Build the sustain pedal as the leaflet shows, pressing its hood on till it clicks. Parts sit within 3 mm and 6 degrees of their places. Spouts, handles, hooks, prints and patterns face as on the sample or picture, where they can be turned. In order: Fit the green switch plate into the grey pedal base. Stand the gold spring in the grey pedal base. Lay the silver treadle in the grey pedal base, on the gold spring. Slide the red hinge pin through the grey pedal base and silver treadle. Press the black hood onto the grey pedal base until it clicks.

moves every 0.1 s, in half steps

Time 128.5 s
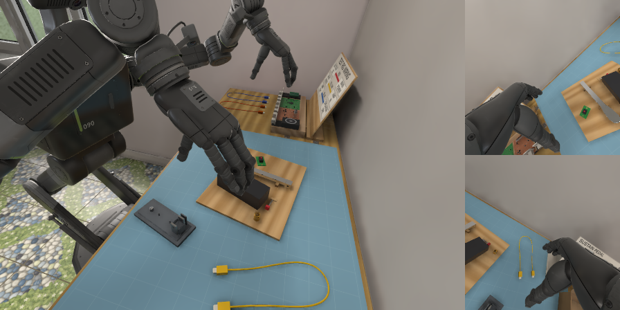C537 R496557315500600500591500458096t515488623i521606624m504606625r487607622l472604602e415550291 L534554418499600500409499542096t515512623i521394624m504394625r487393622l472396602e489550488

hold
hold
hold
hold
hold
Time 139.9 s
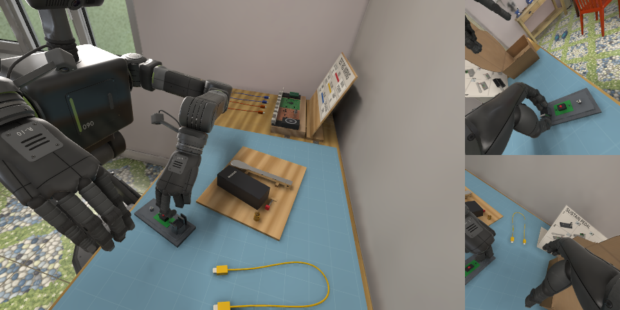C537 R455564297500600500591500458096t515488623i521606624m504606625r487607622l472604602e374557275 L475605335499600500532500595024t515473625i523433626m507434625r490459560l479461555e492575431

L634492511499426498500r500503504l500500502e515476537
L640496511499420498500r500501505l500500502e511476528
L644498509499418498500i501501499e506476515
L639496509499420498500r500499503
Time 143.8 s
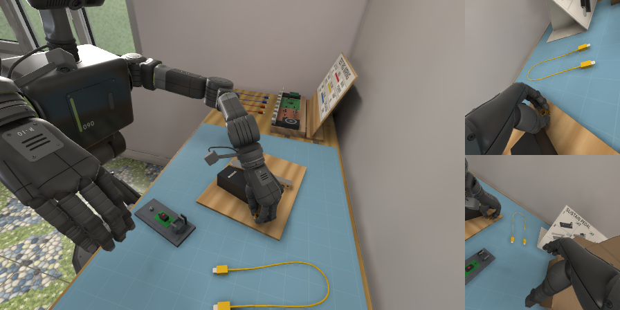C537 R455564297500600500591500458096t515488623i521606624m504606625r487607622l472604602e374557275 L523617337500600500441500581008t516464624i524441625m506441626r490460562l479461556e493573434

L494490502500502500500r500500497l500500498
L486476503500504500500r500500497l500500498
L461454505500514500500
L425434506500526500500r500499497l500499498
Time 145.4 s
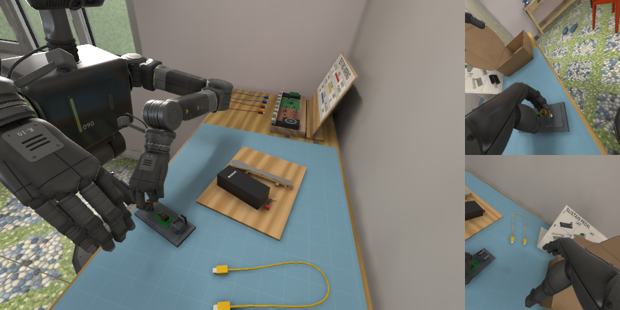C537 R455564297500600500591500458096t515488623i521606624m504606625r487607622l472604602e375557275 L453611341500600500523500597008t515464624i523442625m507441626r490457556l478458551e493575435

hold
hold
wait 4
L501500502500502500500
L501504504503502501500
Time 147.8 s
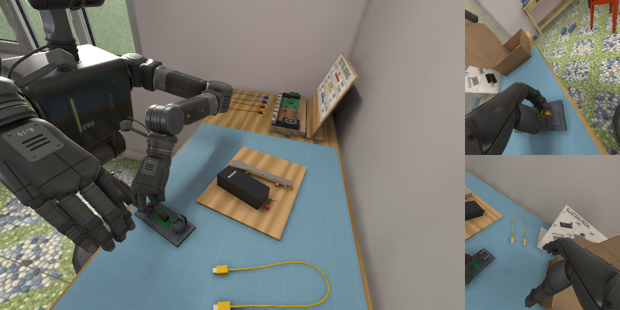C537 R455564297500600500591500458096t515488623i521606624m504606625r487607622l472604602e375557275 L454613342500600501524499597014t514467625i524439625m507438626r490457556l478458551e493577435

L539428521499504498500t500507499i500493500m500494499r500501502
L572438536499506496500i500496501r500502506l500501504
L602464550500508496500t501503500i500498500r500501504
L620486557500510494500r500502506l501501506
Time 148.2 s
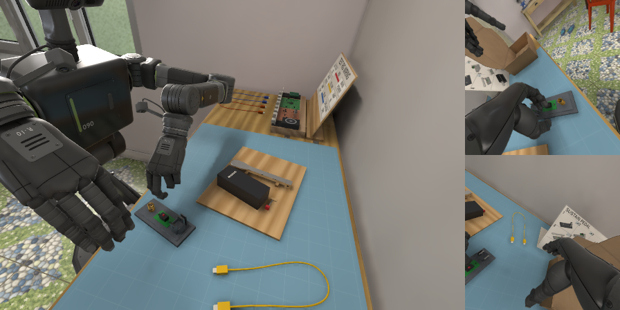C537 R455564297500600500591500458096t515488623i521606624m504606625r487607622l472604602e375557275 L467602347502600500527499596026t514474624i524433625m507433625r490459560l478460554e495572443

L625496560498512494500r500501505e508502572
L628500561497512493500l501501504
L630498560497510493500
L626500561497510493500r500500501
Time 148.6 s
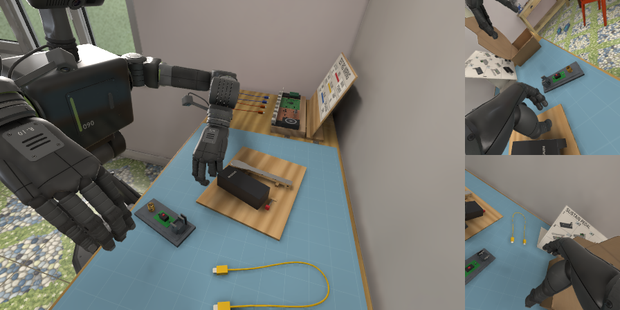C537 R455564297500600500591500458096t515488623i521606624m504606625r487607622l472604602e374557275 L492602359506600498535499594027t515474624i524433625m507433625r490460565l479461559e496573456

L628498561497512493500
L629498563497512493500
L625498560498512494500
L613504556498510494500
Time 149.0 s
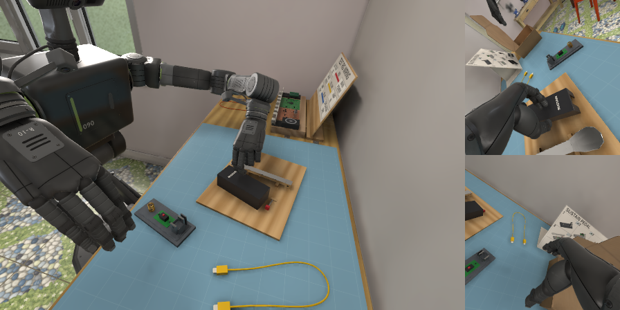C537 R455564297500600500591500458096t515488623i521606624m504606625r487607622l472604602e374557275 L515602369509599496541500591027t515474624i524433625m507433625r490460566l479461559e496573461

L597510547498508494500
L567518531498506494500e501496491
L535520518
L512514508501502497500
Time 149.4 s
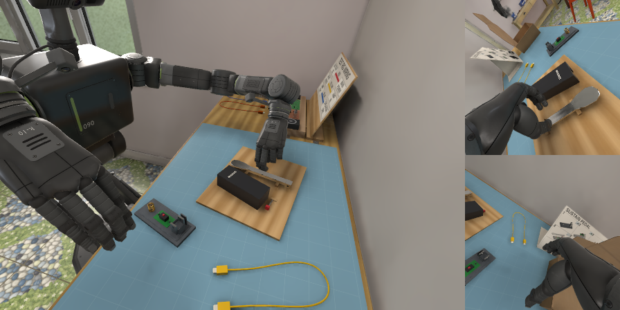C537 R455564297500600500591500458096t515488623i521606624m504606625r487607622l472604602e374557275 L533605377512599493546501589027t515474624i524433625m507433625r490460566l479461559e496573460

hold
hold
hold
hold
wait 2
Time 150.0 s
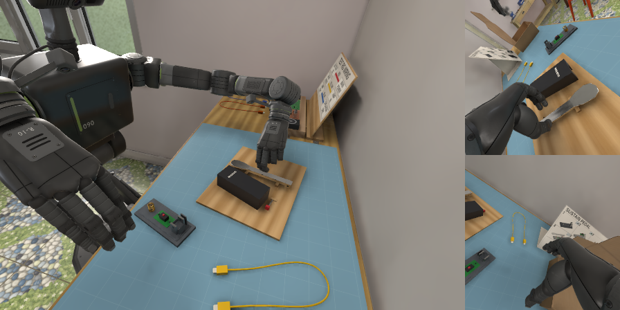C537 R455564297500600500591500458096t515488623i521606624m504606625r487607622l472604602e374557275 L533606377512599494546500589027t515474624i524433625m507433625r490460566l479461559e496573460

L501510502
L501526502
L499540503
L498540501t500498500i500501500m500503500
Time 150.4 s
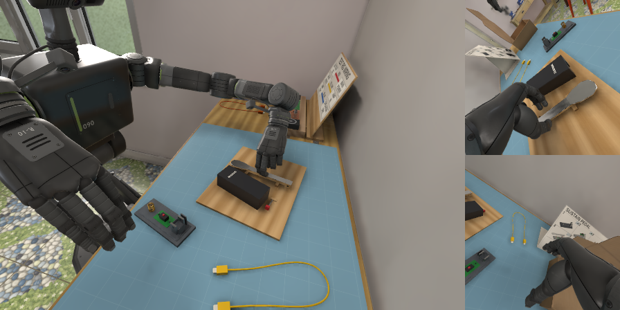C537 R455564297500600500591500458096t515488623i521606624m504606625r487607622l472604602e374557275 L534612377512599494546500589027t515474624i524433625m507433625r490460566l479461559e496576460

L498534501t500496500i500503500m500505500
L498524501t500496500
L499512503t500496500i500503500m500505500
Lt500496500i500503500m500505500
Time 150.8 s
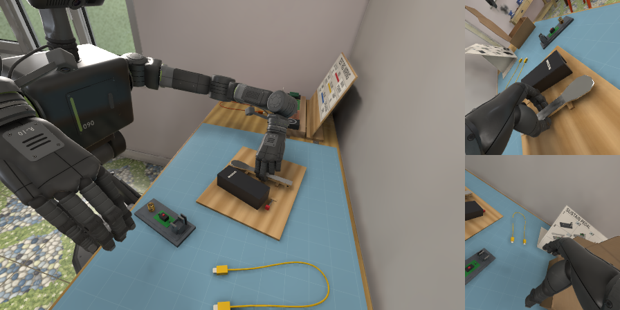C537 R455564297500600500591500458096t515488623i521606624m504606625r487607622l472604602e374557275 L534616377512599494546500589019t515470624i524436625m507438626r490460566l479461559e495579460

Lt500501500i500503500m499500500
Li500503501
Li500504501
Lt500494499i500501500m500504499
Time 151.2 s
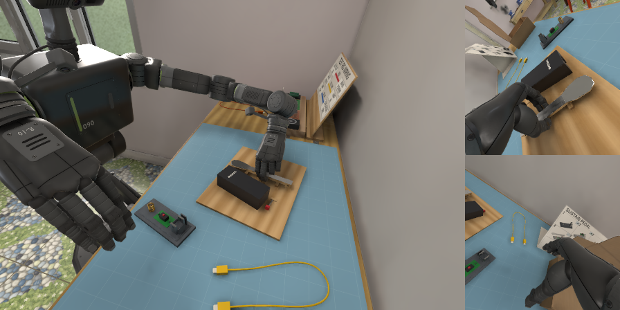C537 R455564297500600500591500458096t515488623i521606624m504606625r487607622l472604602e374557275 L534616377512599494546500589019t515472624i524439626m506438625r490460566l479461559e495579460

Lt501485497i499504498m500507498r500500498l500499498
Lt502478493i498507496m500510496r500500497l500500497
Lt502479493i498509496m500511495l501500497
Lt502479493i498511496m499512495r500500497l501499498
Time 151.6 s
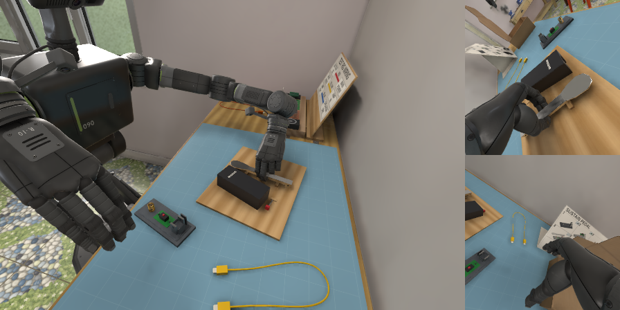C537 R455564297500600500591500458096t515488623i521606624m504606625r487607622l472604602e374557275 L534616377512599494546500589015t516468624i523438625m507439625r491460563l479461556e495579460

Lm499512495r500500497l501499498
L498490501l500500498
L498478501r499500497l500500498
L488454496
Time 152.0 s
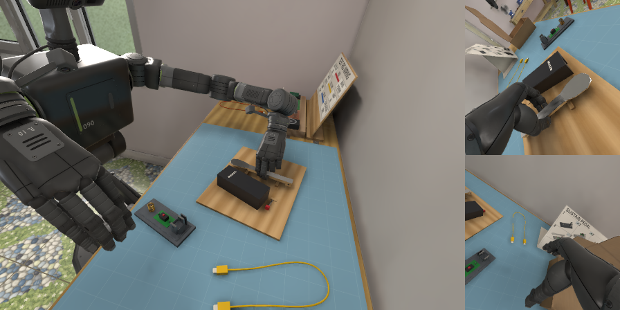C537 R455564297500600500591500458096t515488623i521606624m504606625r487607622l472604602e374557275 L533614377512599494546500589015t516469624i523439625m506440625r490460560l479460554e495578460

L472430490t501479493i499510497r500499497l500499498
L445426475500502500500e504468500
L415444459500504500500e504478499
L392472446500506500500r499499499l500499499e501494493
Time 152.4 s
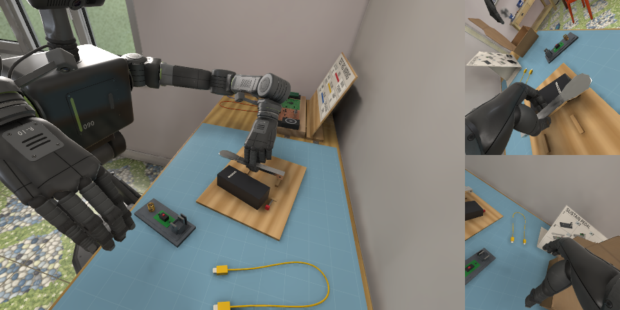C537 R455564297500600500591500458096t515488623i521606624m504606625r487607622l472604602e374557275 L521602371512599494548499588015t515469624i523439625m506439625r490459557l479459552e496573460

L378488439498506501500e500502483
L376494438498506501500
L371496437499506503500r500499499l500500499
L372498439501506502500
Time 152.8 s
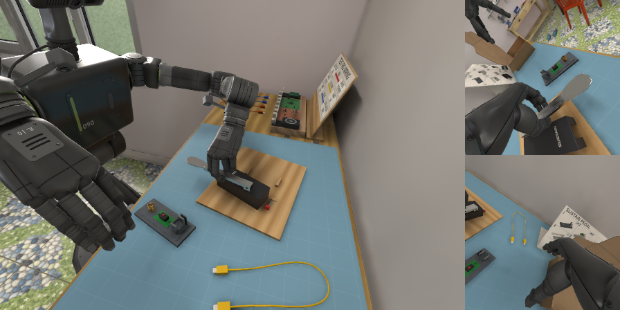C537 R455564297500600500591500458096t515488623i521606624m504606625r487607622l472604602e374557275 L500602360512599493551500586015t515469624i523439625m506439625r490458557l478458551e496573456

L374498439500506500500
L374498439498506501500e495492439
L375498440498506501500
L383500444498506501500
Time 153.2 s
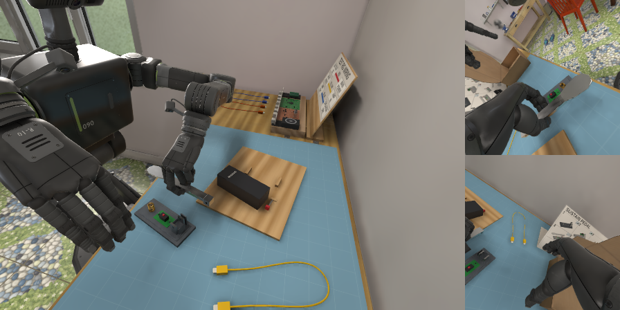C537 R455564297500600500591500458096t515488623i521606624m504606625r487607622l472604602e374557275 L472602346512599493555500584015t515469624i523439625m506439625r490458556l478458551e495572444

L394508450
L420518461501504502500
L450522477
L477518492
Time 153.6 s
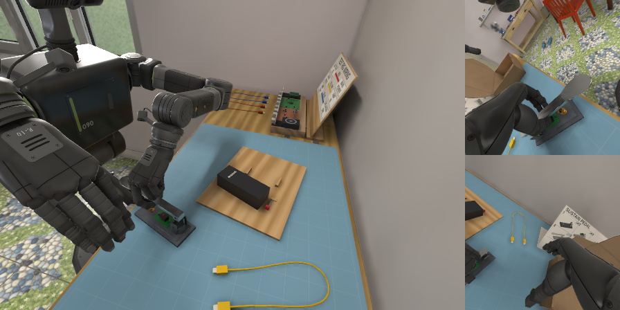C537 R455564297500600500591500458096t515488623i521606624m504606625r487607622l472604602e374557275 L458606338511599493556500583015t515469624i523439625m506439625r490458556l478458551e492573433

L492508501
hold
hold
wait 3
L501496502
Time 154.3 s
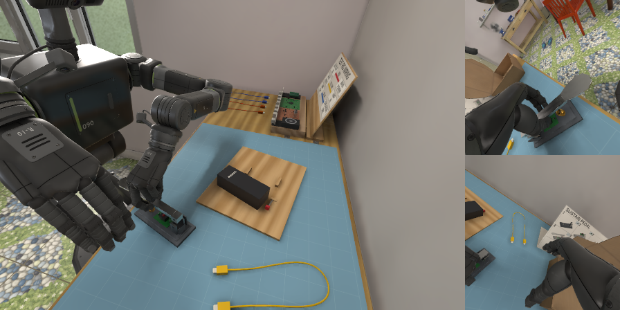C537 R455564297500600500591500458096t515488623i521606624m504606625r487607622l472604602e374557275 L457607338510599493556500583015t515469624i523439625m506439625r490458556l478458551e492574432

hold
L501496502t500479493i499509497r500499500
hold
hold
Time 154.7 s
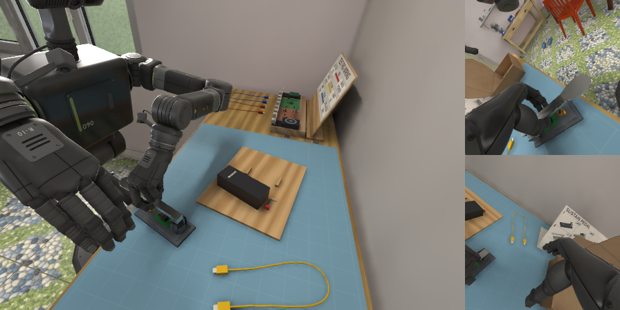C537 R455564297500600500591500458096t515488623i521606624m504606625r487607622l472604602e374557275 L457606338510599493556500583015t515469624i524439625m506439625r490457556l478458551e492574432

hold
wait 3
L500498504497500499500
L499500507496502495500
L496502506496504495500
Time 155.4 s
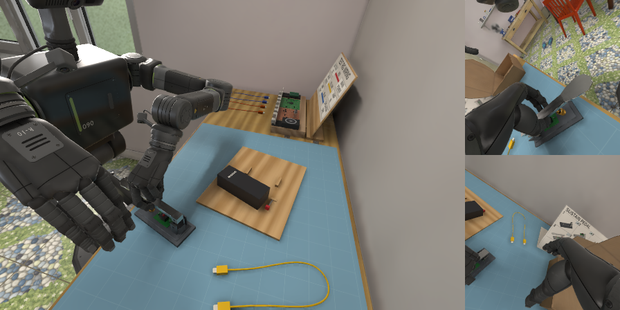C537 R455564297500600500591500458096t515488623i521606624m504606625r487607622l472604602e374557275 L457607339512599492557500582015t515469624i524439625m506439625r490457556l478458551e492574433

L493504505
L494506502
L496508501
L499508503
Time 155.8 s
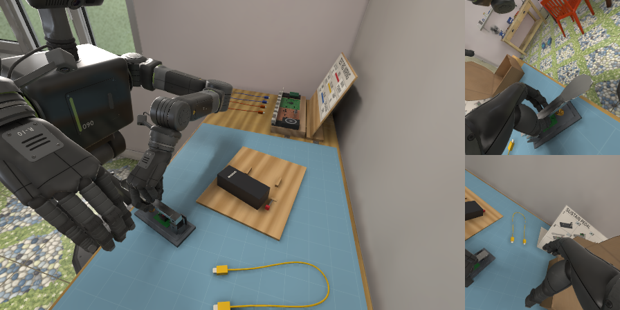C537 R455564297500600500591500458096t515488623i521606624m504606625r487607622l472604602e374557275 L457608339513599491558500582015t515469624i524439625m506439625r490457556l478458551e492575433

L500508506
L502508506
L501510504
L501508502
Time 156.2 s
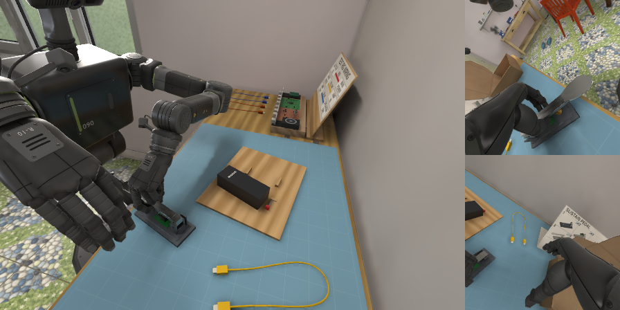C537 R455564297500600500591500458096t515488623i521606624m504606625r487607622l472604602e374557275 L457610339512599491558500582015t515469624i524439625m506439625r490457556l478458551e492577434

L498510501
L500508500
L501506502
L503500501m500513494
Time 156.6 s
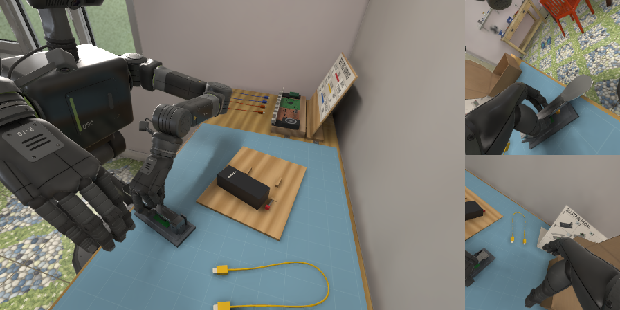C537 R455564297500600500591500458096t515488623i521606624m504606625r487607622l472604602e374557275 L457612339513599491558500582015t515469624i524439625m506439625r490457556l478458551e492578434

hold
hold
hold
Lt500489497i499504499m499507497
Lt499500500i499500500m499500500
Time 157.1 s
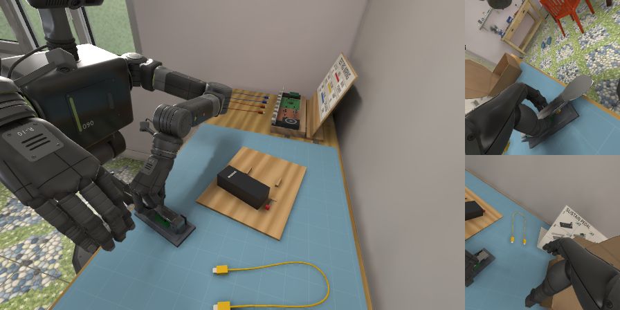C537 R455564297500600500591500458096t515488623i521606624m504606625r487607622l472604602e374557275 L457613339513599491558500582015t515469624i524439625m507439625r490457556l478458551e492578434

L499496503t500501500i500499500m500499500
L499494503t500501500i500498500m500498500
L499482503t500501500i500498500m500498500
L504466505t500502500i500497500m500497500
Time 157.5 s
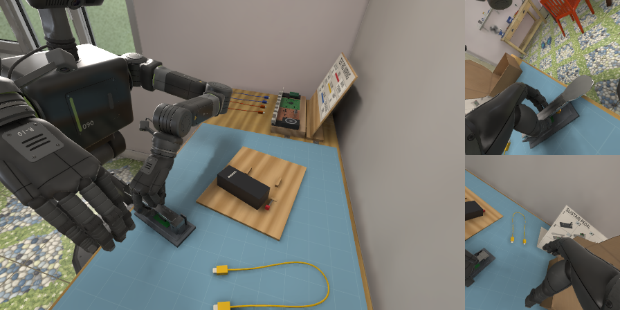C537 R455564297500600500591500458096t515488623i521606624m504606625r487607622l472604602e374557275 L457611339512599491558500582020t515471625i524437625m507437626r490457556l478458551e492578434

L520446511t500508500i500492500m500491500r500502503l500501503e507466506
L545438521503500501500t500513500i500487500m500487500r500503504
L580452533504502505500t500516500i500483500m500484500r500503504l501502506
L610478544506502509500t500516500i500484500m500484500r500501505
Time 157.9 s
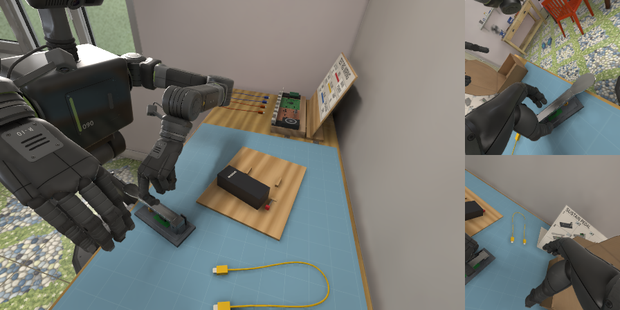C537 R455564297500600500591500458096t515488623i521606624m504606625r487607622l472604602e374557275 L466601342511599492558500581045t515483625i524423626m507423626r490460560l478460554e494572437

L629494554506502509500r500500504l500500503
L635498556506504509500r500499503l500500502
L636498555507504508500r500500502l500500502
L631498553507504508500m499499500r500500502
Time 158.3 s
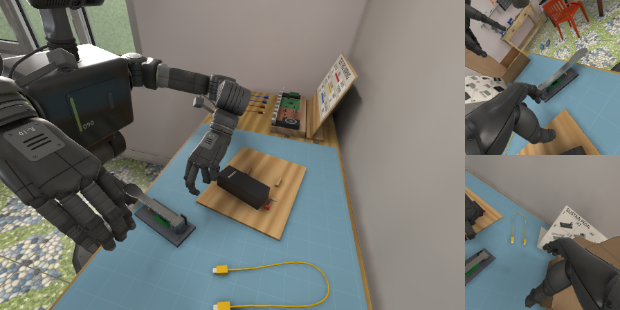C537 R455564297500600500591500458096t515488623i521606624m504606625r487607622l472604602e374557275 L492601352505600496560501580066t515494625i524413625m507413626r490460564l478461558e495573445

L624498551507502506500
L606498544507502506500r500500501
L571498532e500480485
L537498517503502501500
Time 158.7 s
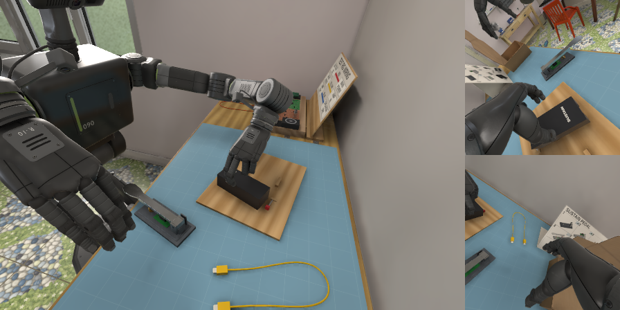C537 R455564297500600500591500458096t515488623i521606624m504606625r487607622l472604602e374557275 L513601361500600500561501579067t515494625i524413625m506412626r490460566l478461559e495571443

L514498509
hold
hold
hold
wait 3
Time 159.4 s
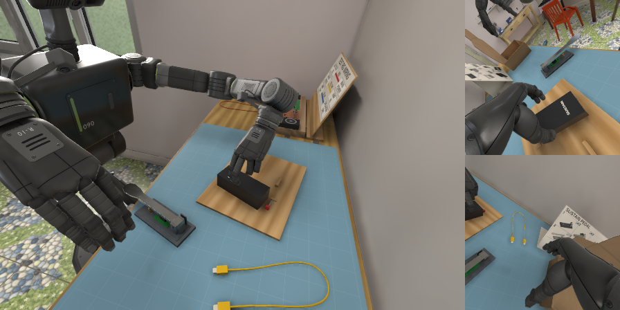C537 R455564297500600500591500458096t515488623i521606624m504606625r487607622l472604602e374557275 L515601362500600500562500579067t515494625i524413625m506412626r490460566l478461559e495570443

hold
L498512501
L496528501
L497542503
L500544504t500499500i500503500m500503500
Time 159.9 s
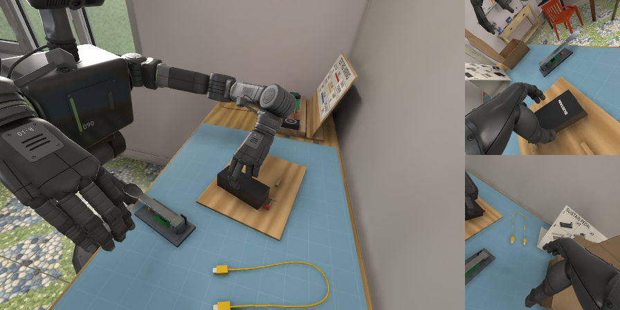C537 R455564297500600500591500458096t515488623i521606624m504606625r487607622l472604602e374557275 L515606361500600500562500579067t515494625i524413625m506412626r490460566l478461559e495573443

L499538503t500497500i500505500m500505500
L499526503
L499512503t500497500i500505500m500505500
Lt500497500i500505500m500505500
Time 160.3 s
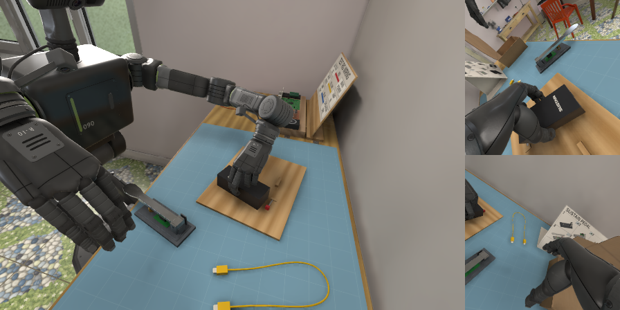C537 R455564297500600500591500458096t515488623i521606624m504606625r487607622l472604602e374557275 L515612361500600500562500579059t515492625i524418625m506418626r490460566l478461559e495576444

L499498503t500497500i500505500m500506500
Lt500501500i500500499m500506500
Lt500492500i500503500m500504499
Lt502474497i499511499m500510497r500499498l501500498
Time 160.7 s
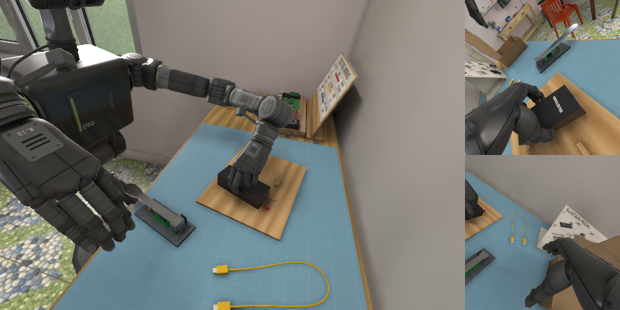C537 R455564297500600500591500458096t515488623i521606624m504606625r487607622l472604602e374557275 L515612361500600500562500579056t515492625i524421625m506422626r490460566l478461559e495576444

Lt503458490i498519497m500517494r500500497
L499498503t503457488i498521495m500520493r500500497l501500497
Lt503456487i498524495m499523493r500500497
Lr500500497l500500498
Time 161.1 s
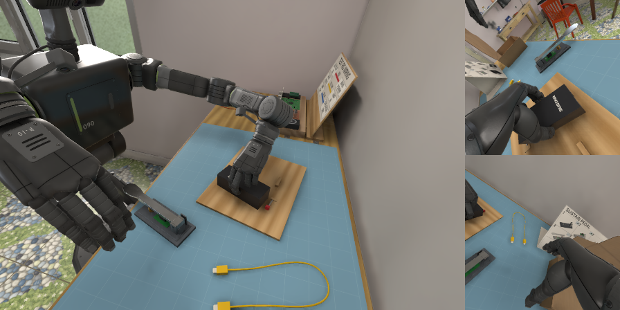C537 R455564297500600500591500458096t515488623i521606624m504606625r487607622l472604602e374557275 L515612362500600500562500579052t515488625i524422625m506422626r490460562l479461556e495576444

Lr500500497l500500498
Lr500500497l500499498
hold
Rm500499500 Lr500499497l500499498
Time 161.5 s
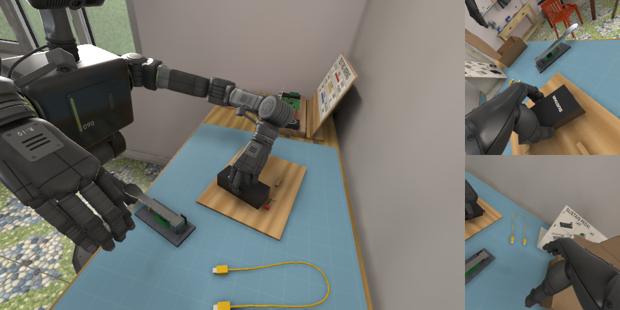C537 R455564297500600500591500458096t515488623i521606624m504606625r487607622l472604602e374557275 L515612362500600500562500579052t515489625i524422626m506422626r490460559l479460554e495576444

Ri498500500m500485500r500492501l500499501
Ri496500500m500453485r500462496l502480507
Ri495500500m501445465r502437471l505448498 Lr499499499l500499498
Rm502459453r502447450l507438471
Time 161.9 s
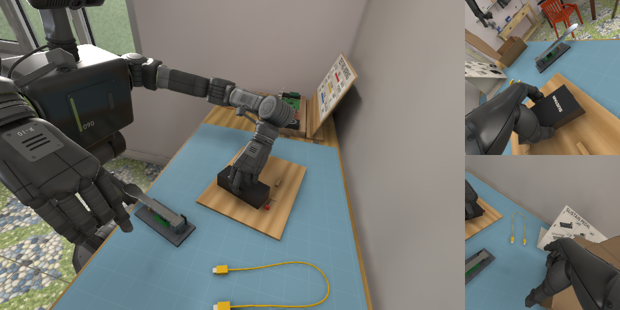C537 R455564297500600500591500458080t515488623i517606624m504561610r487566616l474580609e374557275 L515612362500600500562500579052t515489625i524422626m506422626r490459557l478459552e495576444

Ri498500500m502483465r502474452l505459452
Rm501495483r501496473 Lr500498499
Rl500500483
Rr500500497
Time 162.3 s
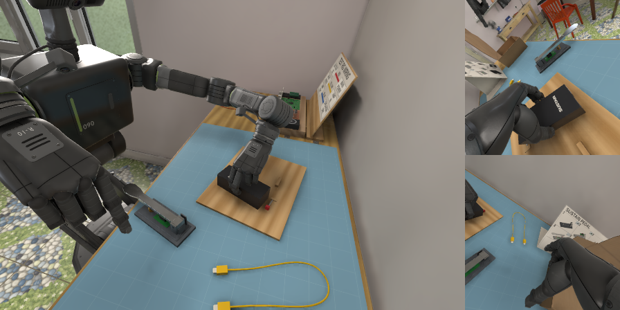C537 R455564297500600500591500458072t515488623i515605624m506544575r490540567l478538562e374557275 L515612362500600500562500579052t515489625i524422626m506422626r490457556l478458551e495576444

R502498506t500505501i500495501m500500499l501501498 L496492506
R508498510t500511501i500489501r500500499 L492478512
R528496521500502500500t500512501i500488501 L479462528
R554496537500504500500t500513500i500487500 L461450552500496500500e508486568
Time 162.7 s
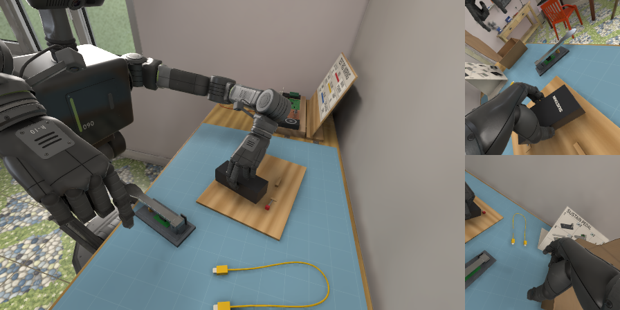C537 R459564299500600500590500457054t515499624i516593625m506544574r490540566l479539560e377557275 L512607365500600500562500579052t515489625i524422626m506422626r490457556l478458551e495575447

R580500554500506500500t500512500i500487500 L441454578e505492599
R599506568498506501500t500513500i500487500 L429472597498494501500e498504617
R610524575497508499500t500513500i500488500 L420490606498494501500e488514626
R612546576499508498500t500505500i500496500 L415498610501494502500e479512625
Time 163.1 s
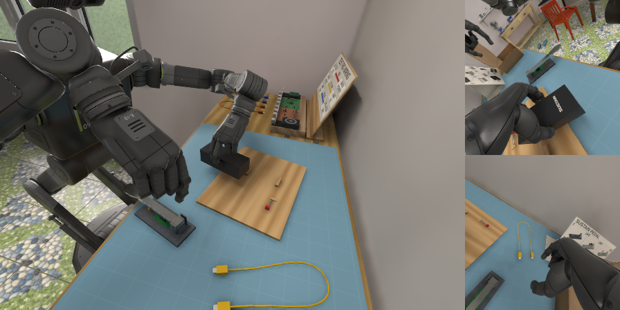C537 R479567312500600500588500453031t515515624i516577625m506544574r490540566l479539560e397554281 L498603383501600499558500581052t515489625i524422626m506422626r490457556l478458551e495575469

R613568573499508498500t501517498i501484498m500500498r500500498l500500498 L418498602501496502500e472506613
R613576573499508498500t500501500i500497500m500499500r500501500l500500499 L428496589501496502500
R613580573499508498500t499501500m500500501r500500501 L445498567501496502500
R613584573501508497500t499496501i499505501m500500501r500500501l500500501 L465500542
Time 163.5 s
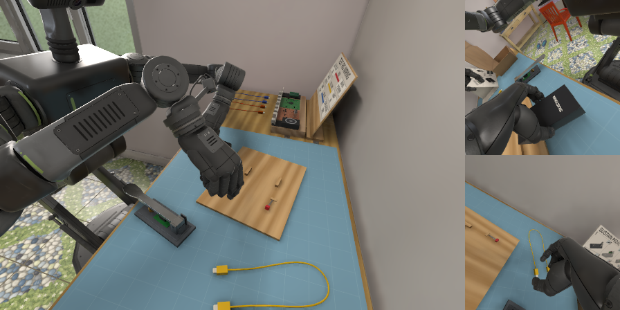C537 R502583327499600500585501448024t515519624i516573625m506543574r490540566l479539559e418558292 L485603400501600500556500583052t515489625i524422626m506422626r490457556l478458551e489576489

R613582571501508497500 L483498517
R613584571499508498500 L493498505
R607580567499506498500
R594578562499506498500
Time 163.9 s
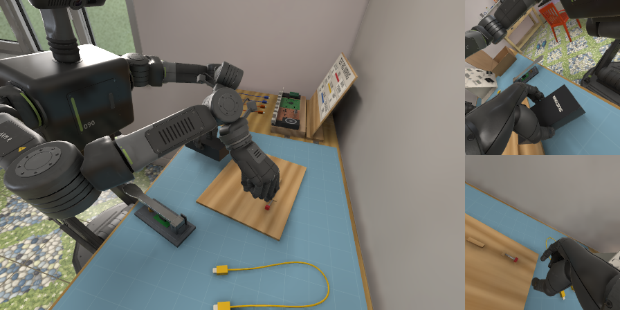C537 R524599341499600500583501444025t515519625i515574625m506543574r490540566l479539560e435563310 L484603401500600500556500583052t515489625i524422626m506422626r490457556l478458551e488576492

R570562545
R541542527
R516518509501502497500
R504506499
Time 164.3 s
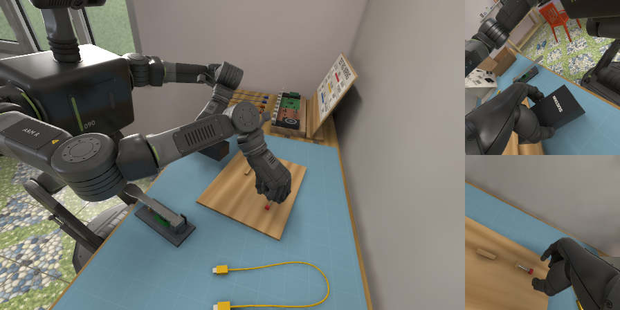C537 R532607346500600500582500442025t515519625i515574625m506543574r490540566l479539560e442566322 L484603401500600500556500583052t515489625i524422626m506422626r490457556l478458551e488576492

R499500498
hold
hold
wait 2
R496496495 L495498498
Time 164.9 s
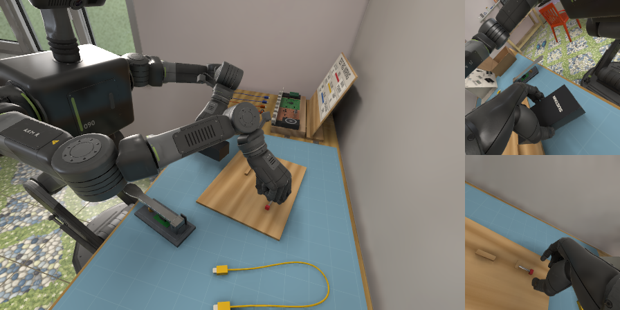C537 R532607346500600500582500442025t515519625i515574625m506543574r490540566l479539560e442567322 L484603401500600500556500583052t515489625i524422626m506422626r490457556l478458551e488576492

hold
hold
L497496497
hold
